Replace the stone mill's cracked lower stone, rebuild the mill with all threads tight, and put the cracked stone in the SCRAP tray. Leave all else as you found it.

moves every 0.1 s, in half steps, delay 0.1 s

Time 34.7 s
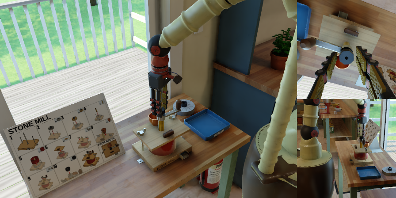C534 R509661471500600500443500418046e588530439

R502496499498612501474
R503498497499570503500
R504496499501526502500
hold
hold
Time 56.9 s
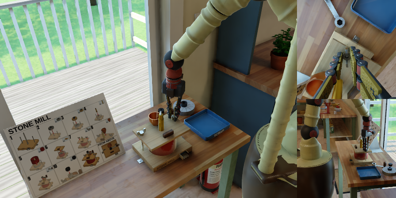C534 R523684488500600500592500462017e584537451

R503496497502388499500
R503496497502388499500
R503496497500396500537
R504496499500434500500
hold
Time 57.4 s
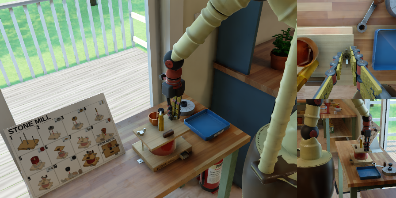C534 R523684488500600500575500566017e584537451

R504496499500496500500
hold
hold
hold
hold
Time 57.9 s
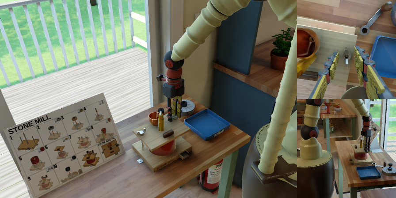C534 R523684488500600500567500574042e584537451

hold
hold
R502496499500508500500
R502496499500546500500
R502496499500588500500
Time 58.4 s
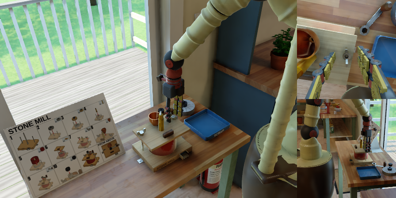C534 R523684488500600500569500572054e584537451

R503496497501610502500
R503496497501614502500
R504496499500616500500
R502498499498616501500
R502498499498614501500
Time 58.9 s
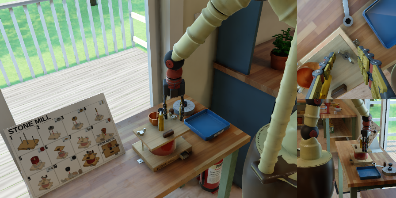C534 R523683488500600500599500487054e584537451

R502496499500614500500
R502496499500614500500
R501496497500614500500
R504496499498614501500
R504496499498614501500
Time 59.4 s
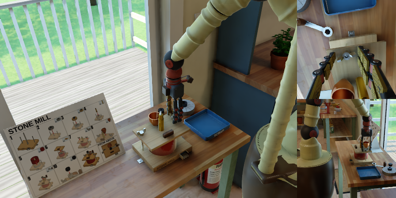C534 R523684488500600500538500407054e584537451

R504498499500614500500
R502498499500614500500
R501496497500616500500
R504496499500616500500
R504496499498614501500
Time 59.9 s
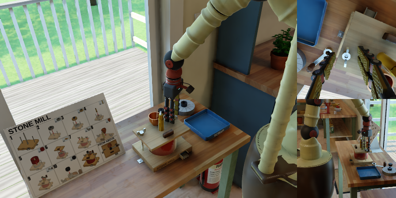C534 R523684488500600500438500422054e584537451

R504496499498614501500
R502496499500614500500
R501496497500614500500
R501496497500614500500
R504496499501614502500
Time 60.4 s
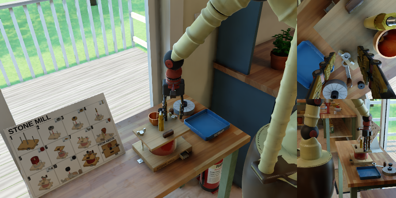C534 R523684488500600500400500504054e584537451

R504496499501614502500
R503496497498614501500
R501498497498614501500
R502498499500616500500
R502496499500614500500
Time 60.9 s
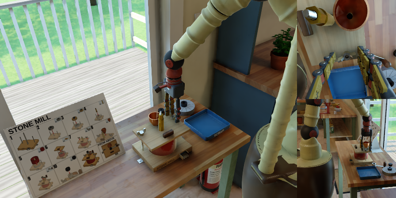C534 R523683488500600500454500589054e584537451

R504496499500606500460
R504496499500568500460
R503498497500526500460
R501496497
R502496499501500502460
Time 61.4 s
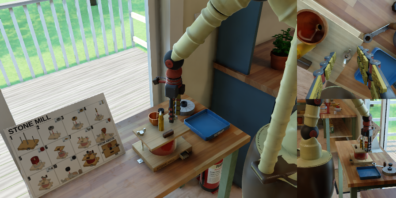C534 R523684488500600500535500594049e584537451

R502496499
hold
hold
hold
hold
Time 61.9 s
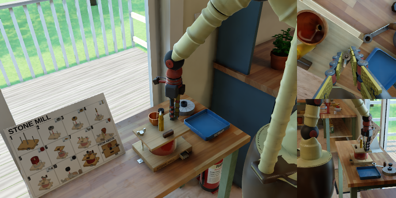C534 R523684488500600500535500594018e585537451

hold
hold
hold
hold
R504496499500452500500
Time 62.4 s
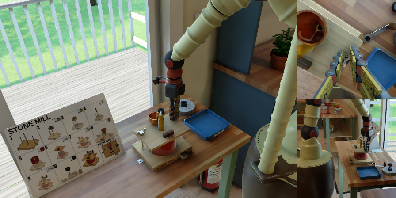C534 R523684488500600500535500594017e585537451

R504496499500406500500
R504496499502386499500
R504496499502386499500
R502496499502386499500
R502496499502384499500
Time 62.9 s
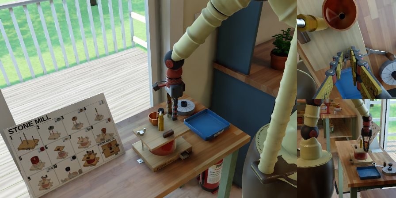C534 R523684488500600500462500592017e585537451

R502496499502384499500
R502496499503386501500
R502496499503386501500
R501496497503384501500
R501496497503384501500
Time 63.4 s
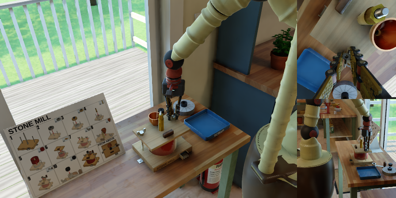C534 R523684488500600499401500513017e584537451

R501496497503386501500
R501496497501386502500
R501496497501384502500
R501496497501384502500
R501496497501386502500
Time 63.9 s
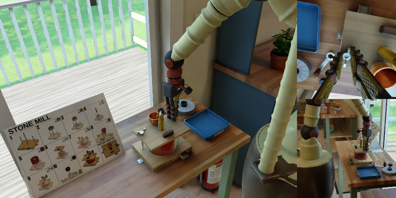C534 R523684488500600500440500420017e585537451

R501496497501386502500
R501496497501386502500
R501496497501386502500
R501496497501386502500
R501496497501384502500
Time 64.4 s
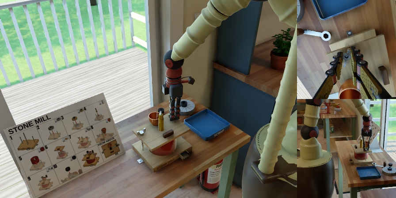C534 R523683488500600500540500408017e585537451

R501496497501384502500
R503496497501386502500
R503496497501386502500
R503496497501386502500
R503496497501384502500
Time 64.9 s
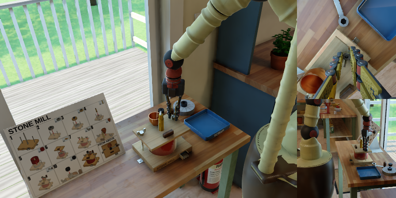C534 R523683488500600500598500479017e585537451

R503496497501384502500
R503496497501394502537
R503496497501432502500
hold
R503496497501496502500
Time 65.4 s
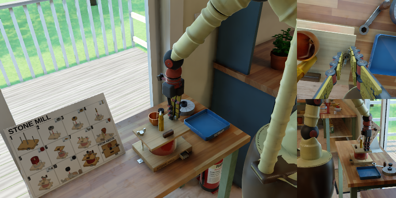C534 R523683488500600500569500573018e585537451

hold
Re480496510
hold
hold
R504496499500508500500
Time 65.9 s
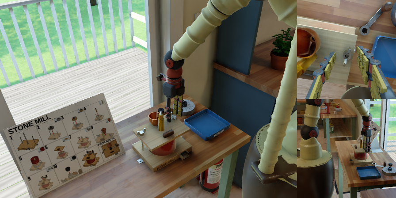C534 R523683488500600500567500574055e584536451

R504496499500546500500
R504496499500590500500
R502498499500610500500
R502498499500614500500
R501496497498614501500
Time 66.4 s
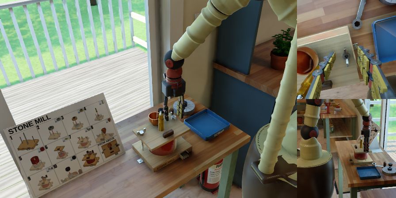C534 R523683488500600500592500538054e584537451

R501496497498616501500
R504496499500616500500
R504498499500614500500
R502496499500614500500
R502496499500614500500
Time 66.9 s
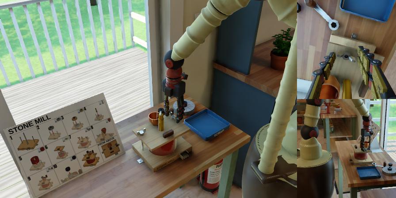C534 R523683488500600500572500431054e584537451

R502496499500614500500
R504496499500614500500
R504496499500614500500
R502496499498614501500
R501496497499614503500
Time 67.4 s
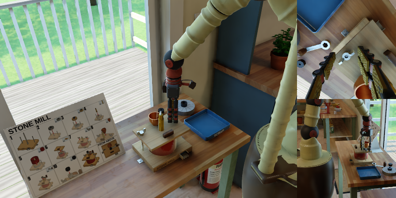C534 R523683488500600500476500403054e584537451

R502496499500614500500
R504496499500614500500
R502496499500616500500
R503498497498616501500
R501496497498614501500
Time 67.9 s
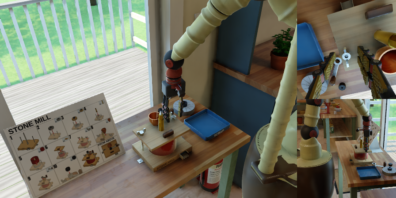C534 R523683488500600500407500463054e584537451

R502496499500614500500
R502496499500614500500
R503498497500614500500
R504496499501614502500
R504496499501614502500
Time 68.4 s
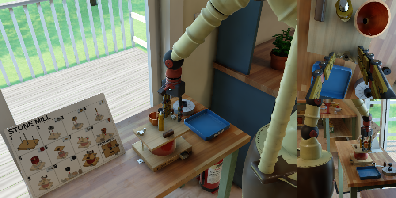C534 R523683488500600500429500570054e584537451

R502496499500614500500
R501496497498614501500
R501496497500608500460
R504496499500568500460
R502496499500524500460
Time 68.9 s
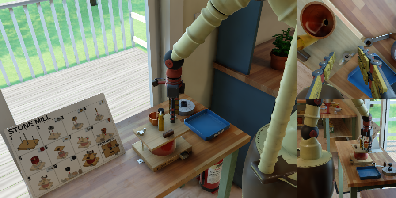C534 R523683488500600500524500597054e584537451

R502496499501504502500
R502496499501500502460
R504496499500500500464
hold
hold
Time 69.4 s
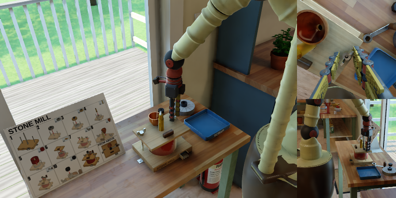C534 R523683488500600500535500594030e585537451

hold
hold
hold
hold
hold
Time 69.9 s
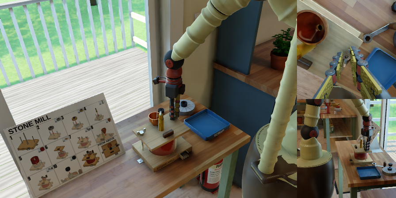C534 R523683488500600500535500594018e585537451

hold
R501496497500452500500
R501496497500406500500
R501496497502386499500
R502496499502386499500
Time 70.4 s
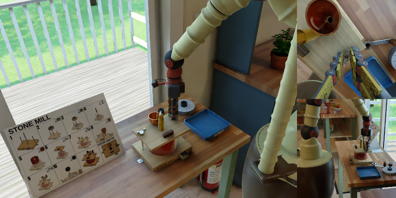C534 R523683488500600500492500600017e584537451

R502496499500386500500
R502496499501386502500
R502496499501384502500
R501496497500384500500
R501496497502386499500
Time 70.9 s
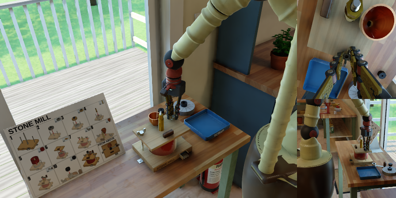C534 R523683488500600500415500552017e584537451

R501496497501386502500
R501496497501384502500
R501496497500384500500
R501496497500386500500
R501496497501386502500
